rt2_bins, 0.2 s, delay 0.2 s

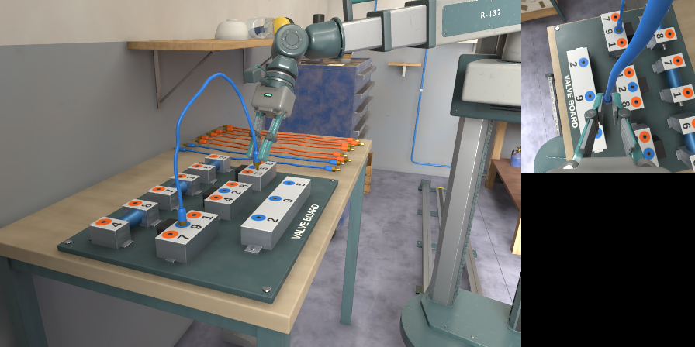R 596 -399 131, 52 4 -86, 9 -100 1, 12. Base. Camera 1192 42 355, -76 -55 -34, -59 81 0

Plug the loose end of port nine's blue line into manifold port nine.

0 128 135 115 128 120 123 254 128 128 128
